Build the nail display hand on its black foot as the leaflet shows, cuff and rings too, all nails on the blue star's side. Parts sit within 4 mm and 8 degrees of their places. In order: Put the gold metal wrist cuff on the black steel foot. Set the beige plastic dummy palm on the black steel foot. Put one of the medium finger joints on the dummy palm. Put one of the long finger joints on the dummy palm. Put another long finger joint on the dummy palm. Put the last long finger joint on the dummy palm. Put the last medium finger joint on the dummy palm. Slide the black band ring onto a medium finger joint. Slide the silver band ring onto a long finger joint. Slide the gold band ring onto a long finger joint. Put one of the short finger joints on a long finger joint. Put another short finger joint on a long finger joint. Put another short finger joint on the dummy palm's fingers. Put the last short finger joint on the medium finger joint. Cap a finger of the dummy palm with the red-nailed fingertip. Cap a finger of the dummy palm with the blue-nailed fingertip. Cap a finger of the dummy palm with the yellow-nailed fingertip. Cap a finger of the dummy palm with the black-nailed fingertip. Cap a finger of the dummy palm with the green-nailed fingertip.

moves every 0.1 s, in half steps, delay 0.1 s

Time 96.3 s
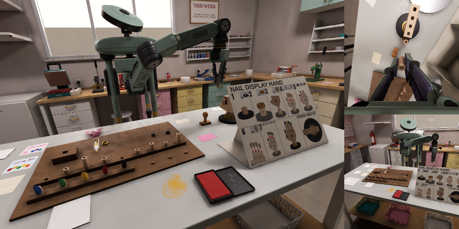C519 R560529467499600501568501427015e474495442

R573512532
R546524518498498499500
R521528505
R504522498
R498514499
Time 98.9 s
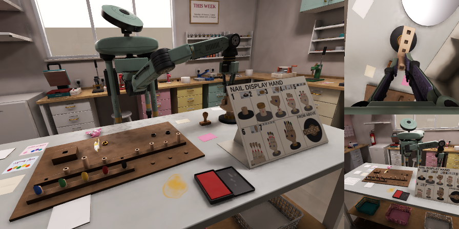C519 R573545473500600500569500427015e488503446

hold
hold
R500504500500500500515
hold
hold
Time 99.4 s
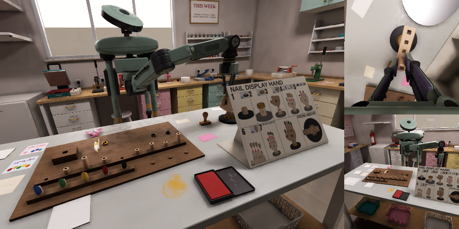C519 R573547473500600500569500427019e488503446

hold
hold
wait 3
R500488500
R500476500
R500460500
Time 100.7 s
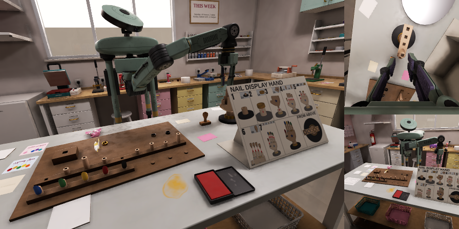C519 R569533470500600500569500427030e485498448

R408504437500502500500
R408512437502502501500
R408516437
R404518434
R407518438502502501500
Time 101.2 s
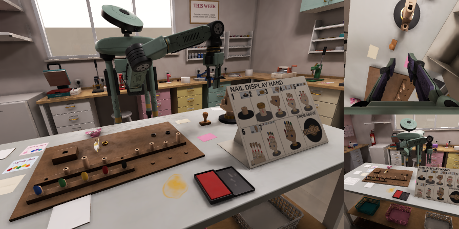C519 R546534454501600500568500427031e461498435

R403518436
R408518437
R406518435500502503500
R404518434
R405518437
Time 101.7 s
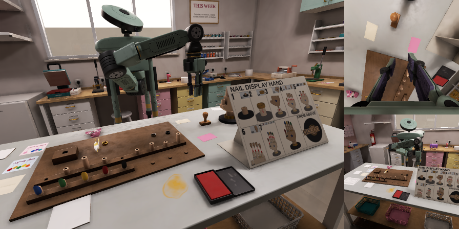C519 R521538437501600501567500426031e434503429

R405518437502502501500
R406516435e416520511
R408516437500502503500e414496527
R405518437e419496531
R408516439e428514525
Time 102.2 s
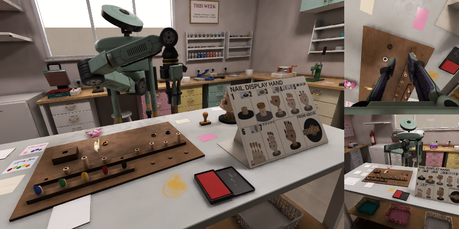C519 R495543420500600502566501425030e409509431

R406518435e434520524
R406518435502502501500e440498533
R405516437e443494535
R405514437499502502500e450508528
R408518437e458520521
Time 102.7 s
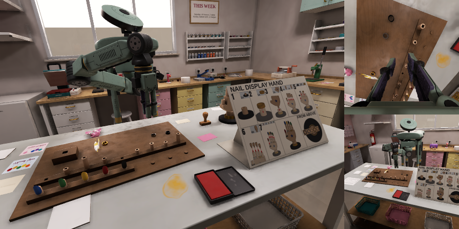C519 R470548403500600503565502424030e392510439

R408518437500502503500e465504524
R408518437e470488528
R405516437e474496523
R405516437e477512515
R406518435500502500500e485516507
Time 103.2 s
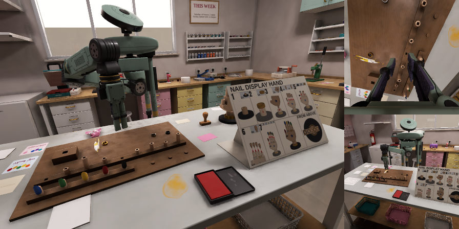C519 R445552386499600503564503423030e382512446

R412520437
R419530445
R432540454
R459540471
R485534487
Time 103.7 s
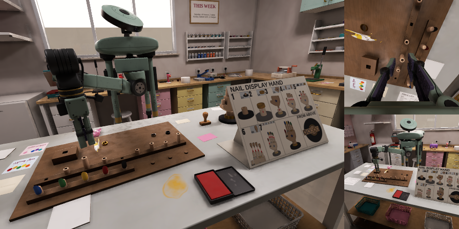C519 R422559371499600504564503423030e379517446

R497524498
R500514500
R500508500
hold
hold
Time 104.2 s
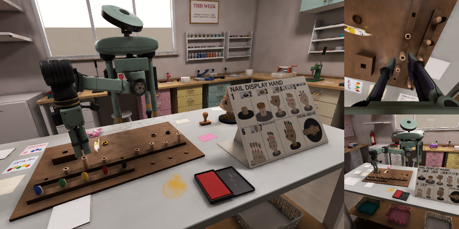C519 R419565369499600503564503423030e378520446

hold
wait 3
R501516498
R501532498
R501548498
R500552500
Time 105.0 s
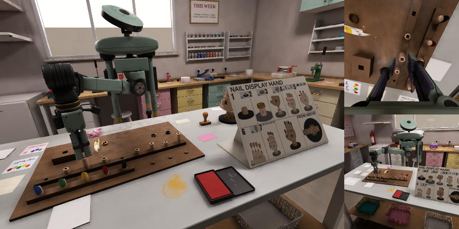C519 R420569369499600503564503423031e378522446

R500544500
R500528500
R502514501
hold
hold
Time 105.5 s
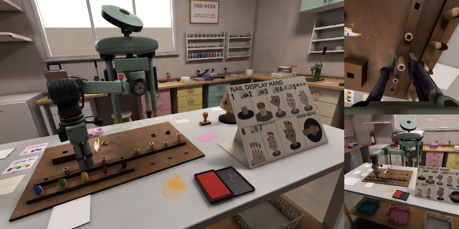C519 R420578369499600503564503423030e377526446

hold
R500500500500502500470
hold
R500500500500500500500
hold
hold
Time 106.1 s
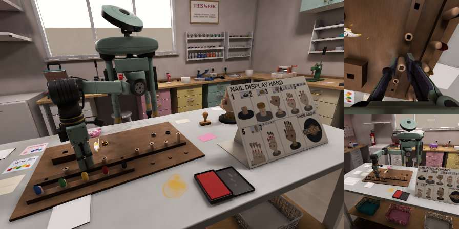C519 R420578369499600503563503422019e377526446

hold
hold
hold
hold
hold
R500484497
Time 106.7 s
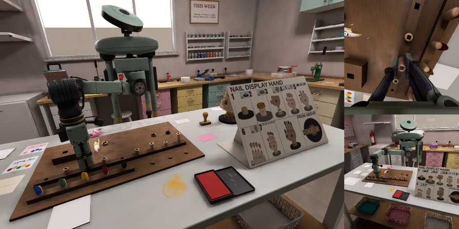C519 R420578369499600503563503423015e377526446

R503464500
R517446510
R535438523
R559444537
R579454551500498500500
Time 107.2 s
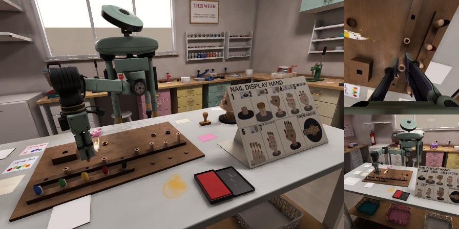C519 R423568371499600503563503422015e378521446

R587466560
R587474560
R590476560501498498500
R590478560
R591478562
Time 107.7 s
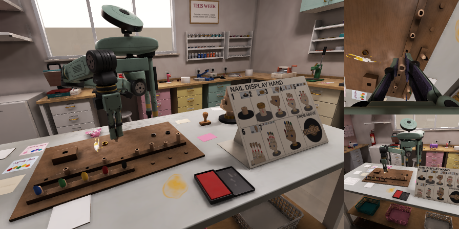C519 R446559386499600502564503423015e382515445

R591478562
R592478561501498498500
R592478561
R591478562501498498500
R591478562
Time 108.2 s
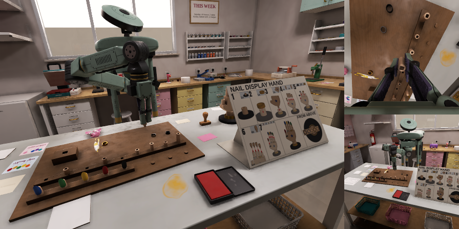C519 R471553403499600502565502424015e391509440

R593478562500498497500
R592478561
R589478561500498500500
R591476562e579496473
R592478561500498497500e580502474
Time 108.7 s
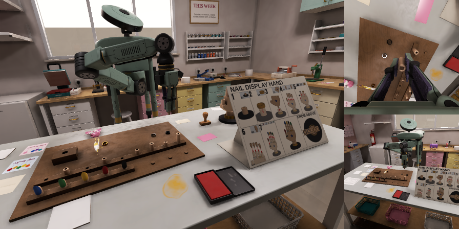C519 R495547420499600502566502425015e408501435

R592480561500498497500e583490483
R589478561e586482493
R589478561e594502489
R590478560500498497500e596504493
R590478560e595490504
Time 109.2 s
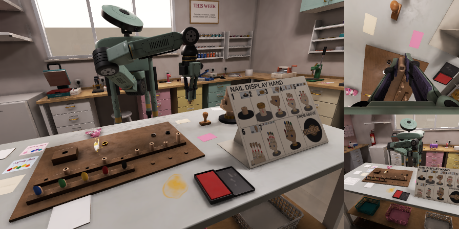C519 R520541436500600501567501426015e432500431

R589478561498498499500
R591478562
R592478561500498497500e600498522
R590478560500498497500e603512524
R587478560e600506535
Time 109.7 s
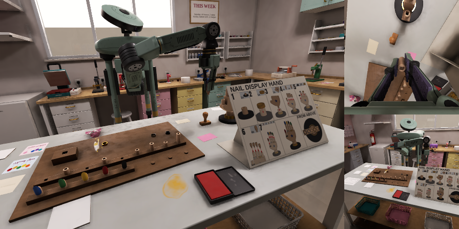C519 R544535453500600501568501427015e459497435

R591478562
R591480562498498499500
R587484560
R578496553
R566510542
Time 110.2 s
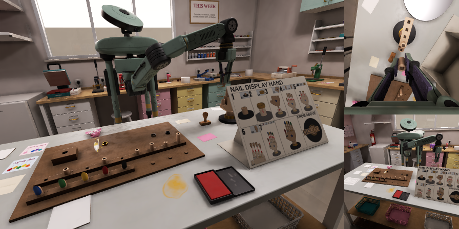C519 R568529469499600500569501428015e486497448

R540522523
R517528510
R503524500
R500514497
R500506500
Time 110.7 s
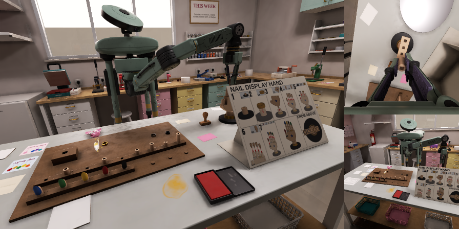C519 R578534476500600500569500428015e494500454

R500504500
hold
hold
hold
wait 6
R500516500
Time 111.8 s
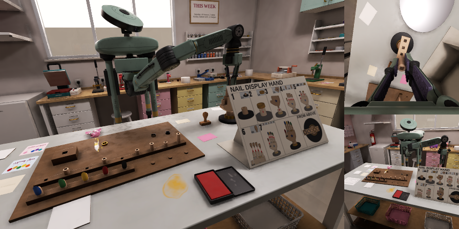C519 R578535476500600500569500428015e494500453

R500532500
R500540500
R500536500
R500528500
R500518500
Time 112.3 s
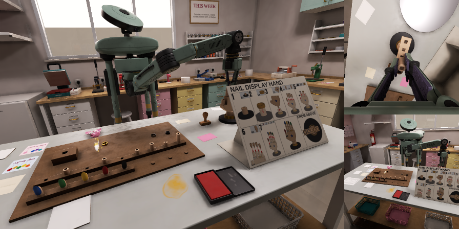C519 R578542476500600500570500428015e494503451

R500510500
hold
hold
hold
R500506500
R500512500
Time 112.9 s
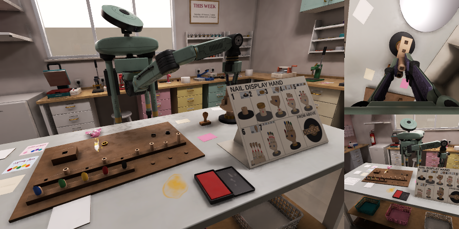C519 R578545476500600500569500428015e493504450

R500510500
R500504500
hold
hold
R500504500500500500515
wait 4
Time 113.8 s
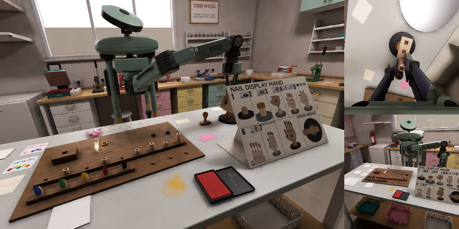C519 R578546476501600500569500428015e493505449

hold
hold
hold
hold
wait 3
R500488500
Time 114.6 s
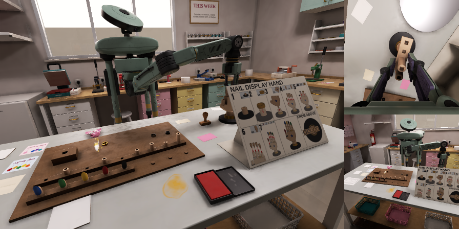C519 R578547476501600500569500428030e493505449

R500476500
R500460500
R498450499
R488448489
R473456476
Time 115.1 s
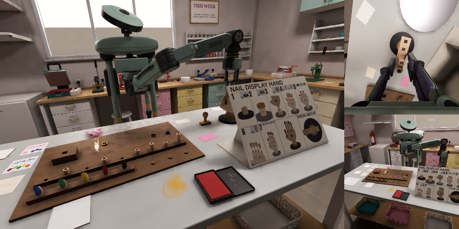C519 R578539475501600500569500428030e494502452

R452476454
R434496441502502501500
R422512430
R422522430502502501500
R422528427
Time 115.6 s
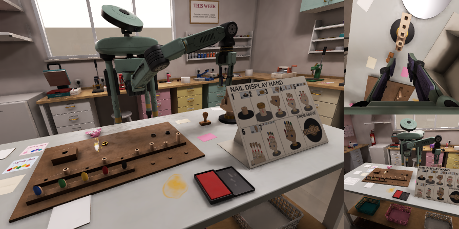C519 R564534463501600501569500427030e480499442

R422528427500502503500
R422530427500504503500
R421530429502504501500
R422528430
R422528430500502503500
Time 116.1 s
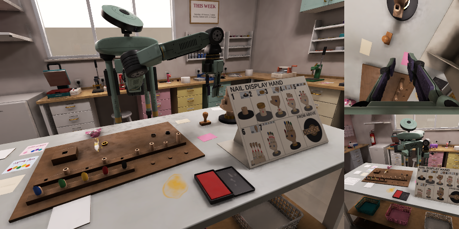C519 R543542444501600501567500426030e456504431

R424528431502504504500
R421528429
R422528427502502501500
R422528427
R424530431500502503500
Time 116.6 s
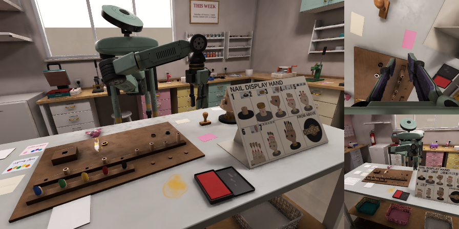C519 R522550424500600503565502424030e434511426

R426532432500504503500
R433540440
R448546453e454510506
R469544471e469492510
R488532489e487492505
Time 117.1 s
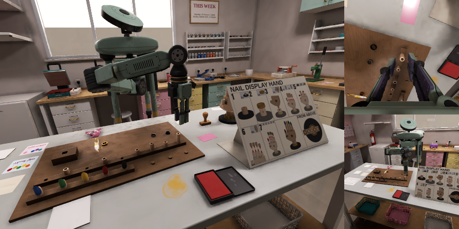C519 R503560408499600504564503423030e418517426

R498522499
R500514500
R500508500
hold
R500502500
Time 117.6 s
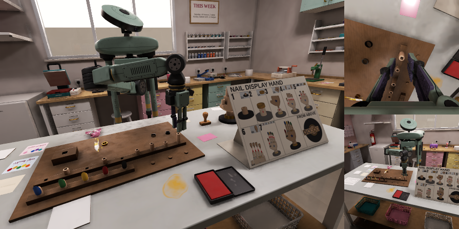C519 R502565406499600503564503423030e416516427

hold
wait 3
R500514500
R497532500
R497548500
R500552500
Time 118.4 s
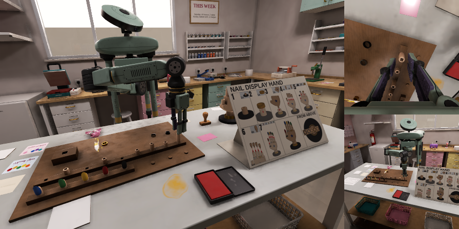C519 R501569406499600503564503423030e415518426

R500544500
R500530500
R500512500
hold
R500500500
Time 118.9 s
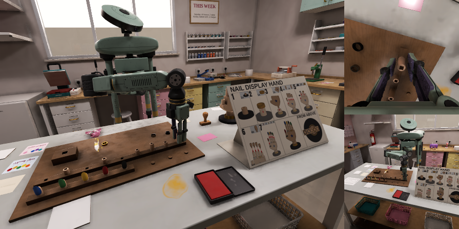C519 R501578406499600503564503423030e415523426

hold
R500500500500500500470
hold
hold
hold
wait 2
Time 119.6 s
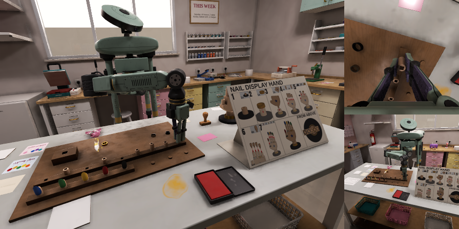C519 R501578406499600503564503423016e415523426

hold
hold
hold
hold
R500484500
R502464501
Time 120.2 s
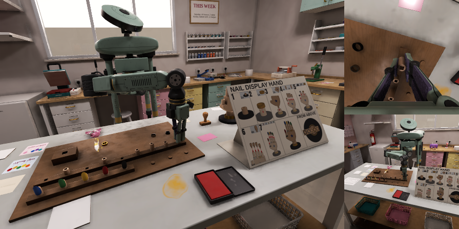C519 R501578406499600503564503423015e415523426

R513438509
R527422521
R542418535
R555422547500498500500
R564428555
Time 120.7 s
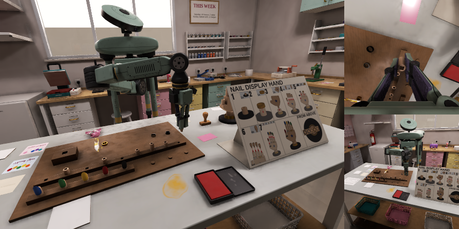C519 R506562410499600503564503423015e420514426

R564434558498498499500
R567434560498498499500
R567436560
R569440562500498500500
R572444564
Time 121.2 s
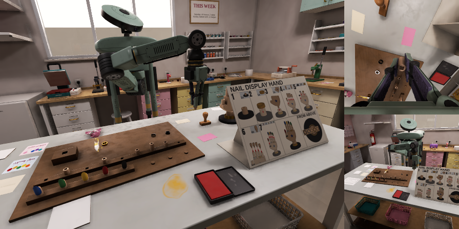C519 R524544426499600502565502424015e437503429

R572450564498498499500
R572456564500496497500
R576460569
R579466571498498499500
R581474573498498499500
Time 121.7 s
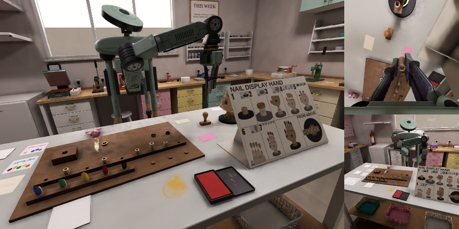C519 R544531443499600502567502426015e458496435

R581482573498498499500
R581490573
R583496574500498497500
R583502574500498497500
R580506570
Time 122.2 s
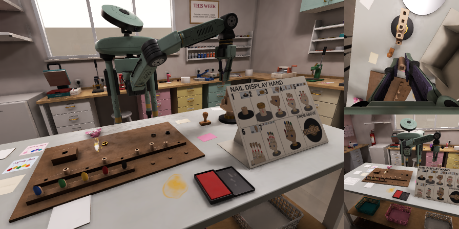C519 R566526463499600501568501427015e482493448

R572518561498498499500
R560528553
R537534531
R516532512500500497500
R503524500
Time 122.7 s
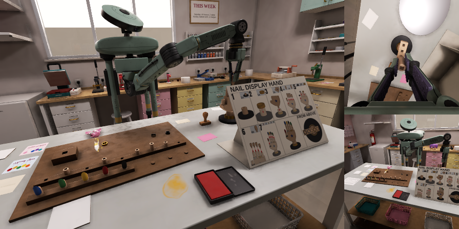C519 R583531478499600500569500428015e499497460

R501514498
R500508500
hold
R498502499
hold
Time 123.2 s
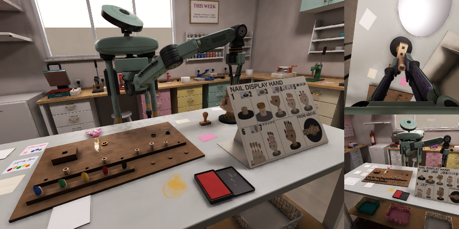C519 R583535479500600500569500428015e498499459

hold
hold
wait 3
R500516500
R500534500
R500540500
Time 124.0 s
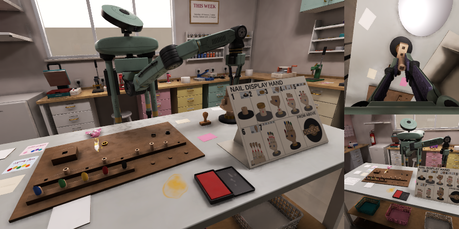C519 R583537478500600500569500428015e498499458

R500536500
R500526500
R500518500
R500510500
hold
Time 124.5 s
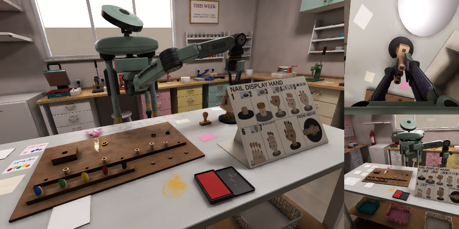C519 R583545479500600500569500428015e498502455

hold
R500506500
R500512500
R500510500
R500504500
hold
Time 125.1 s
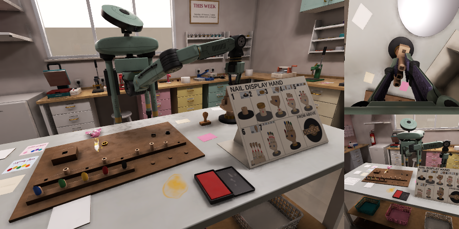C519 R583546478500600500569500428015e497503455

hold
R500502500500500500515
hold
hold
hold
hold
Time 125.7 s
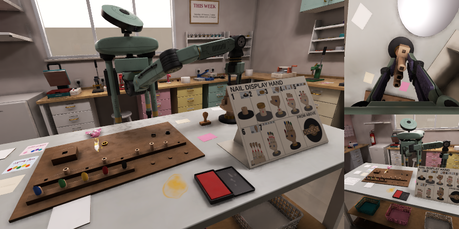C519 R583547478500600500569500427030e497503454

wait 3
R500490500
R500476500
R500460500
R497450498
R485444490
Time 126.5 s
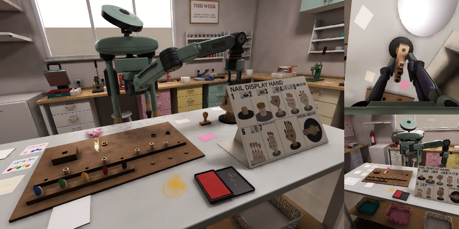C519 R583542478500600500569500427030e498501456

R470444476
R445456456
R424474441
R413488433502502501500e419496437
R413494433e419512437
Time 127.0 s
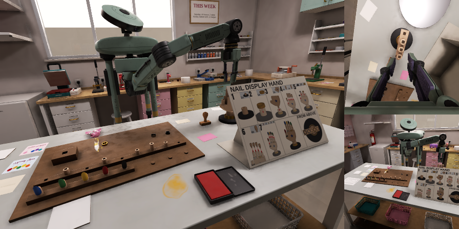C519 R572530470501600500569499427030e487495451

R414500431502502501500e419514442
R414502431
R411504429500502503500
R411508432502502504500
R411514432
